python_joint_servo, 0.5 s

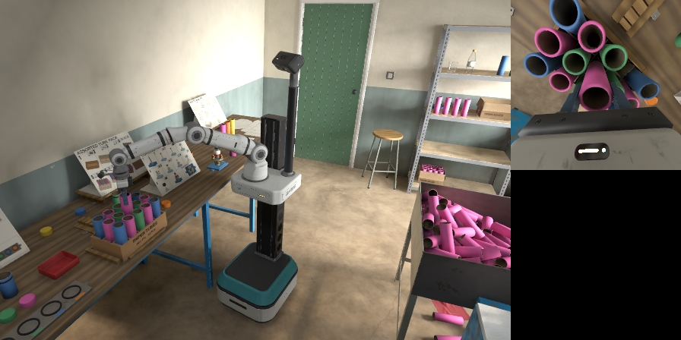R joints 28 59 45 0 75 9, 707 -340 231, 0 0 -100, -60 -80 0, 53. Torso joints 590. Base. Camera 1540 912 1057, -77 -47 -43, -53 85 1
arm.servo_j([0.484, 1.036, 0.790, -0.001, 1.315, 0.158])
arm.gripper.move(0.053)
torso.move(0.590)
base.move(0.000, 0.000, 0.000)

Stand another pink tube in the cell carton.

arm.servo_j([0.484, 1.040, 0.801, -0.001, 1.300, 0.158])
arm.gripper.move(0.051)
